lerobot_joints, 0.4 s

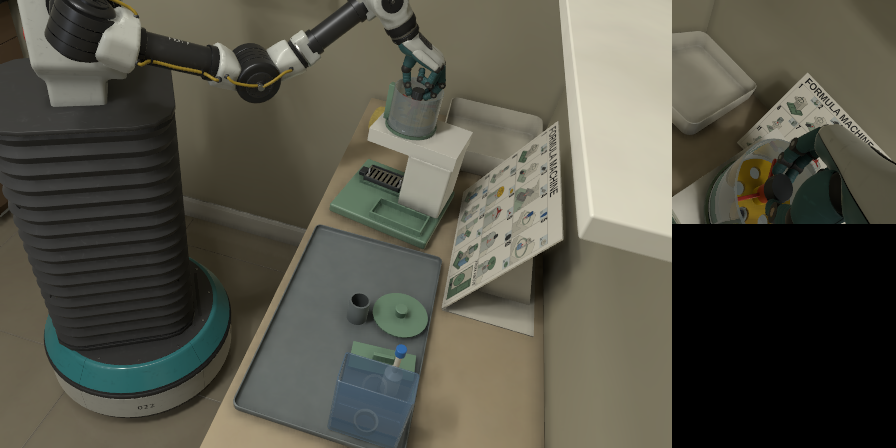R joints 66 -8 64 -19 -93 19, 689 -194 1060, 0 0 -100, 94 -34 0, 23, tips 15 27 124, 24 65 125, 6 65 125, -10 41 58, -21 40 53. Torso joints 319. Base. Camera 158 -1181 1633, 27 69 -67, 96 -27 11
{"j1.pos": 66.1, "j2.pos": -8.2, "j3.pos": 64.2, "j4.pos": -18.8, "j5.pos": -92.7, "j6.pos": 19.1, "grip.pos": 24, "thumb_x.pos": 14.7, "thumb_y.pos": 27.1, "thumb_z.pos": 124.2, "index_x.pos": 23.7, "index_y.pos": 65.2, "index_z.pos": 125.0, "middle_x.pos": 5.8, "middle_y.pos": 64.8, "middle_z.pos": 125.5, "ring_x.pos": -9.8, "ring_y.pos": 40.6, "ring_z.pos": 58.4, "little_x.pos": -21.2, "little_y.pos": 39.7, "little_z.pos": 52.5, "t1.pos": 318.6, "forward.pos": 0.0, "left.pos": 0.0, "turn_left.pos": 0.0}

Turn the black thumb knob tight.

{"j1.pos": 73.2, "j2.pos": -12.2, "j3.pos": 44.5, "j4.pos": -38.3, "j5.pos": -96.2, "j6.pos": 56.1, "grip.pos": 8, "thumb_x.pos": 16.7, "thumb_y.pos": 42.5, "thumb_z.pos": 120.2, "index_x.pos": 22.7, "index_y.pos": 59.2, "index_z.pos": 123.3, "middle_x.pos": 5.6, "middle_y.pos": 56.2, "middle_z.pos": 122.3, "ring_x.pos": -9.8, "ring_y.pos": 41.7, "ring_z.pos": 56.2, "little_x.pos": -21.1, "little_y.pos": 40.5, "little_z.pos": 51.5, "t1.pos": 318.6, "forward.pos": -0.2, "left.pos": 0.0, "turn_left.pos": 0.0}
